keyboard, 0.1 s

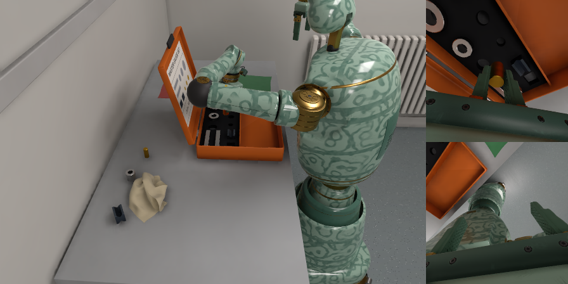R 340 495 1305, 0 100 0, 56 0 83, 110. L 35 734 1141, -12 99 -9, 56 0 -83, 23. Base. Camera 861, -2 62 78, 100 2 0

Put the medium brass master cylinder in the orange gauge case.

L> d5 f1 w17 e1 x23
